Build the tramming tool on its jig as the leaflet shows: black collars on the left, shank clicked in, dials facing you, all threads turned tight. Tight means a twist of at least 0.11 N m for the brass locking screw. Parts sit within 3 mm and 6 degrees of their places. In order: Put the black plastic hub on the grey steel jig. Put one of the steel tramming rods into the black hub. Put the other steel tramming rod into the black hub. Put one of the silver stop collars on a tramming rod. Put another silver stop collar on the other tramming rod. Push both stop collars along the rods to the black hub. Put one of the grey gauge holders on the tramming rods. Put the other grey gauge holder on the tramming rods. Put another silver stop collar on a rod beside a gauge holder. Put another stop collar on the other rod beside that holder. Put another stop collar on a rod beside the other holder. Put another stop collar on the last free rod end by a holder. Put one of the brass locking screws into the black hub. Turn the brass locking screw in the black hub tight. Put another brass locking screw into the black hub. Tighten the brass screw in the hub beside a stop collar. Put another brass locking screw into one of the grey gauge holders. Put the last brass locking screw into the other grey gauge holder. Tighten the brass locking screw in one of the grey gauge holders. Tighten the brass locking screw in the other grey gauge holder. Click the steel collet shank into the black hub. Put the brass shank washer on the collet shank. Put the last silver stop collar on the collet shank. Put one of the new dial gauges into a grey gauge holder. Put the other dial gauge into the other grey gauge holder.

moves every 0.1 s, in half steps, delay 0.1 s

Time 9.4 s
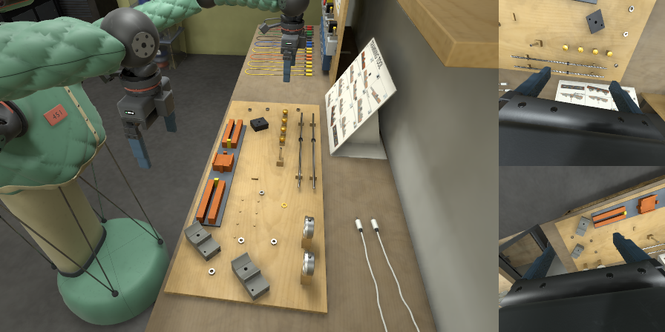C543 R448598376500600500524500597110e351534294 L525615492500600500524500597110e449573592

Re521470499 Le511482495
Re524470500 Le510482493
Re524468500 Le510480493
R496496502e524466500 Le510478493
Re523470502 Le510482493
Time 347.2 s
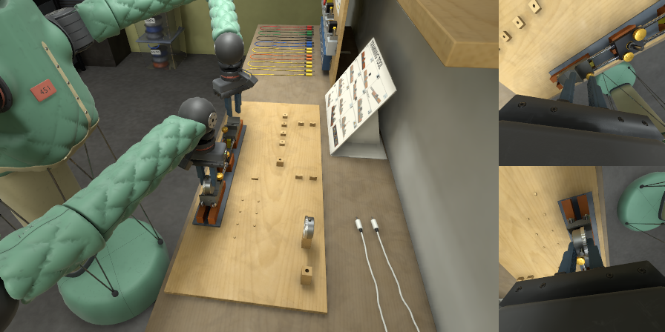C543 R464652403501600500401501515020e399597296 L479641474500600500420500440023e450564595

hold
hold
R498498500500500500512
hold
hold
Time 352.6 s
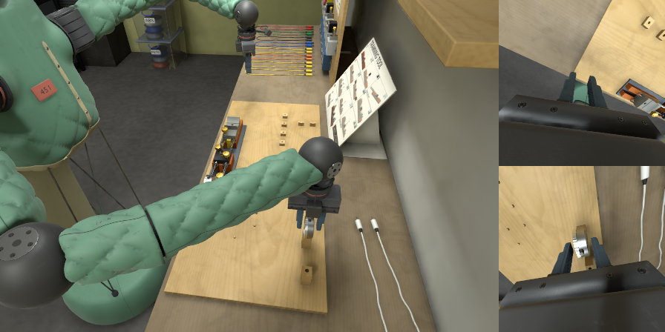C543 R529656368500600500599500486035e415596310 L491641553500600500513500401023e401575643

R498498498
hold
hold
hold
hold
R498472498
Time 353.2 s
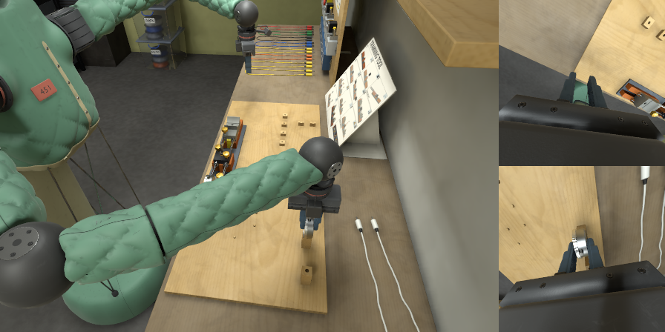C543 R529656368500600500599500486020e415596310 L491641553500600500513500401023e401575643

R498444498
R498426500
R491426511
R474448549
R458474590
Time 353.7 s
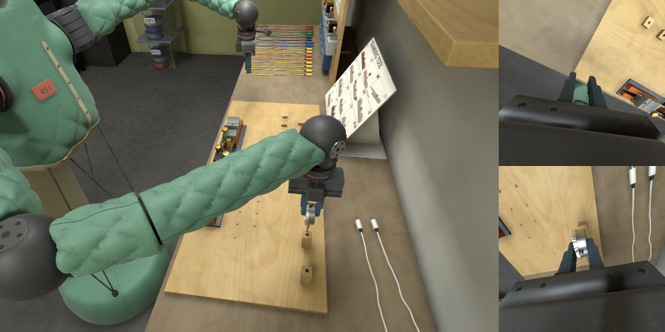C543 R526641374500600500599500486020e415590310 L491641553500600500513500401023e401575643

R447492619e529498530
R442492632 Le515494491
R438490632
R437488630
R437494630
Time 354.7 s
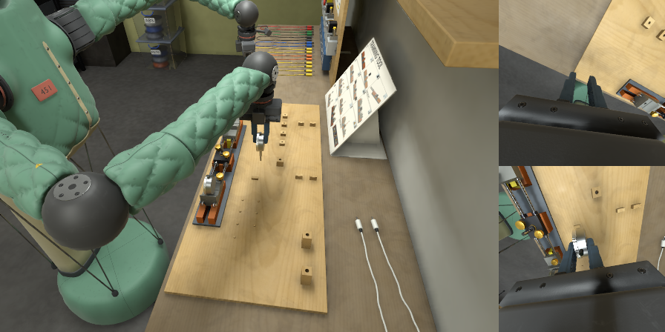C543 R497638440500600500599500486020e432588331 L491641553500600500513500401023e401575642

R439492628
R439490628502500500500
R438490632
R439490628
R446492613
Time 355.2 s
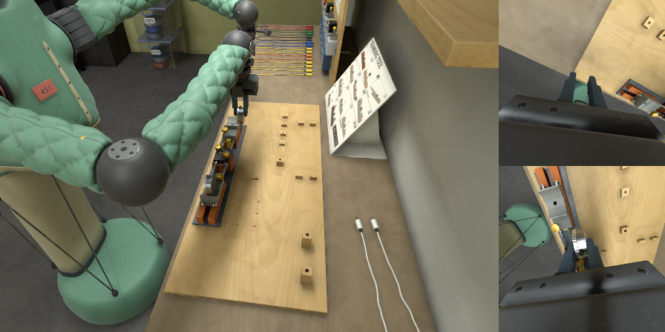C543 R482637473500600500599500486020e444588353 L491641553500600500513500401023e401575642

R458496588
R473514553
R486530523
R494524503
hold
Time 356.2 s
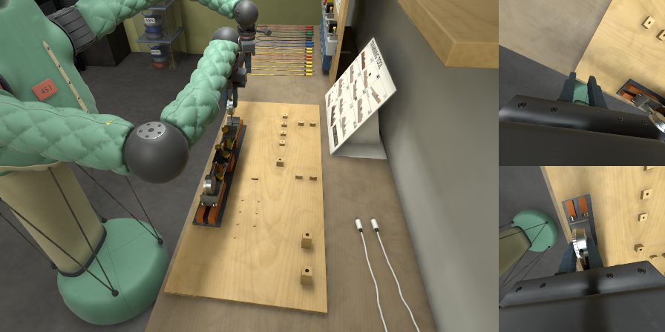C543 R476642487500600500599500486020e448591363 L491641553500600500513500401023e402575642

hold
R498496498
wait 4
R498498496
R497500494
R495504494
R496506496
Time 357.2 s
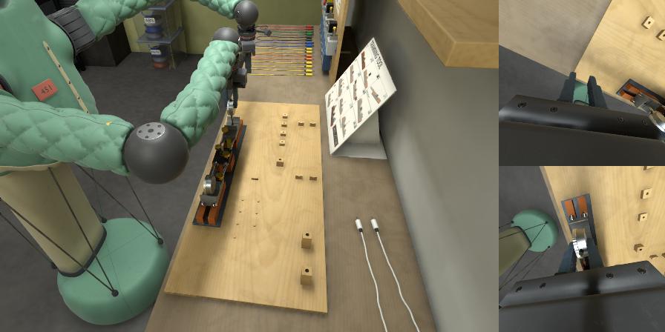C543 R476642486500600500599500486020e447591363 L491641553500600500513500401023e402575642

R496508498
R498508498
R498508498
R498508498
R498506498
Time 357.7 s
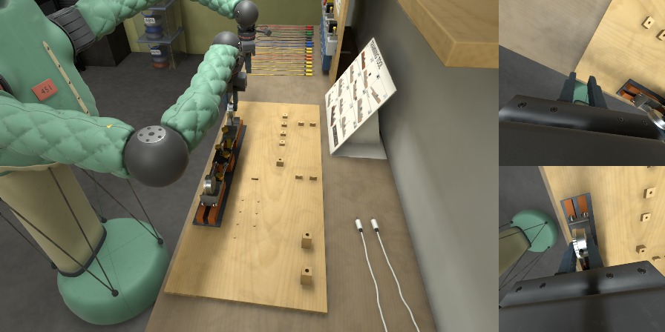C543 R476645486500600500599500486020e447593363 L491641553500600500513500401023e402575642

R498508498
R498508498
R498508498
R498508498
R498508498
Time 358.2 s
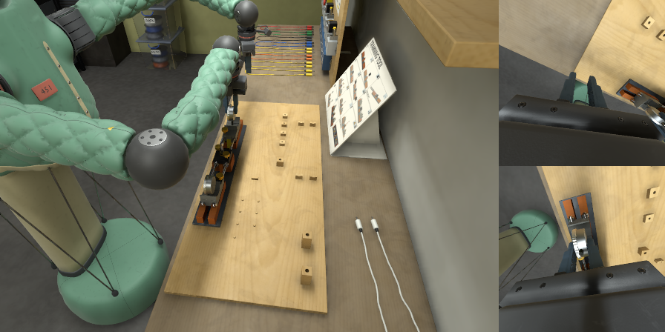C543 R476648486500600500599500486020e447594363 L491641553500600500513500401023e402575642

R498510498
R498508498
R498508498
R498508498
R498508498
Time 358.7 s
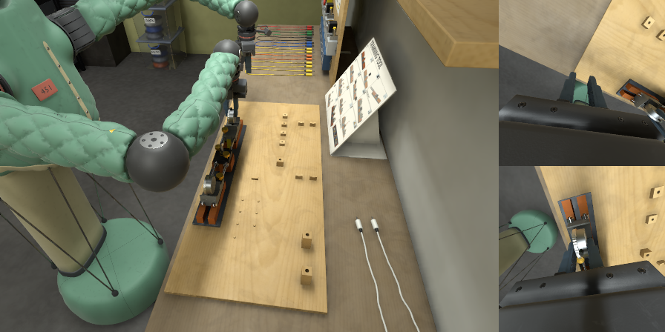C543 R476652486500600500599500486020e447596363 L491641553500600500513500401023e402575642

R498504498
hold
hold
R498496498
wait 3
R498498498500500500512
hold
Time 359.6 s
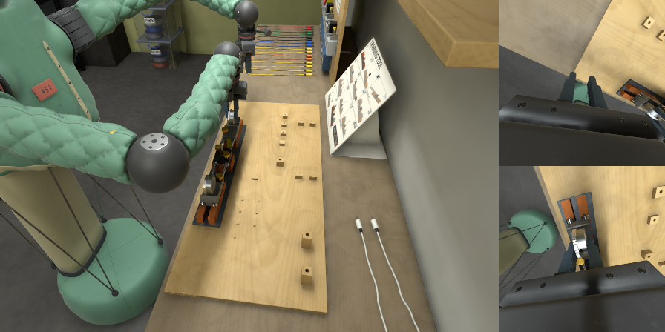C543 R476652486500600500599500486020e447597363 L491641553500600500513500401023e402575642

hold
hold
hold
hold
R496474498
R496450498
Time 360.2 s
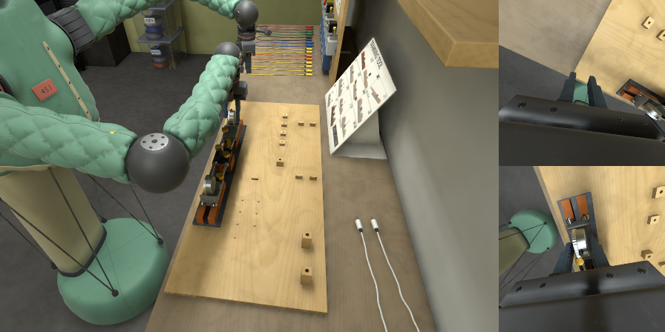C543 R476652486500600500599501486032e447596363 L491641553500600500513500401023e402575642

R497434492
R500434480
R503430447
R506428413
R508428389
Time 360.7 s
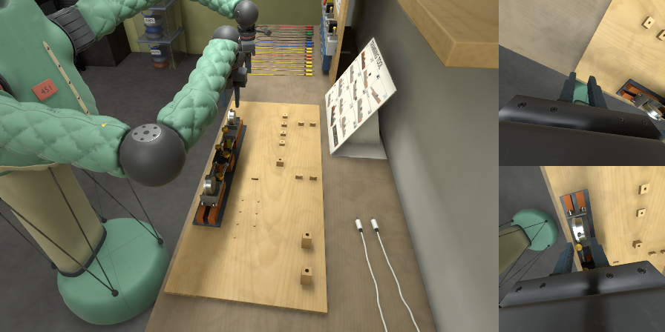C543 R477636479500600500599500486032e444587354 L491641553500600500512500401023e402575642

R510428387
R507440405
R506452429
R503474464
R501490486
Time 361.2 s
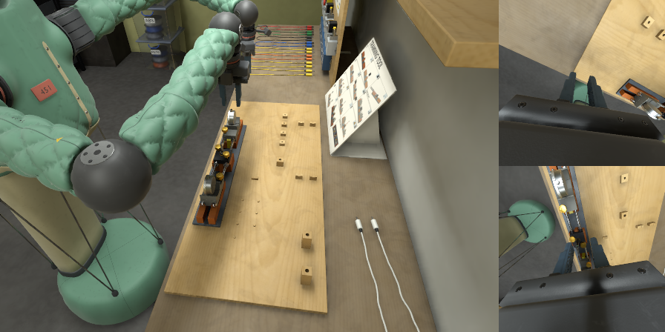C543 R479621456500600501599500486032e436581338 L491641553500600500513500401023e401575642

R498498498
hold
hold
hold
hold
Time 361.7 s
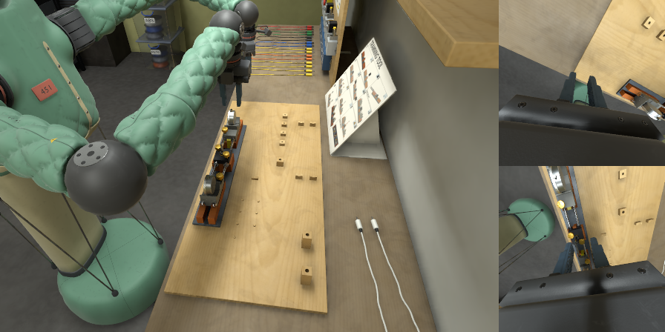C543 R480621455500600500599500486032e436581337 L491641553500600500513500401023e402575642

R496496498
hold
hold
hold
hold
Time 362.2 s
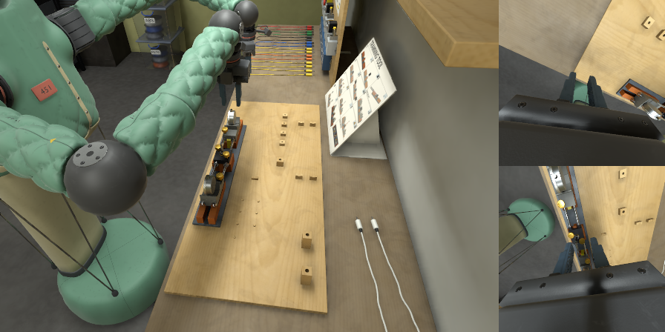C543 R479621455500600500599500486032e436581337 L491641553500600500513500401023e401575642

hold
hold
hold
hold
hold
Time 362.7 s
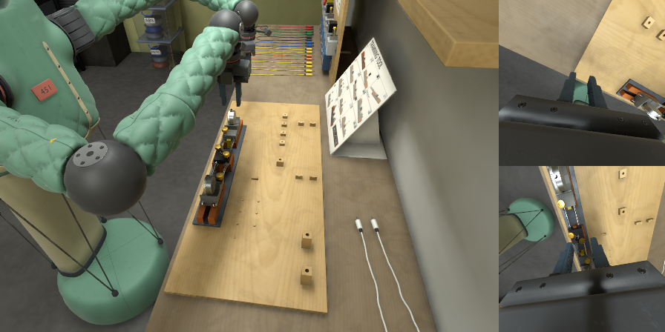C543 R479621455500600500599500486032e436581337 L491641553500600500513500401023e401575642

done
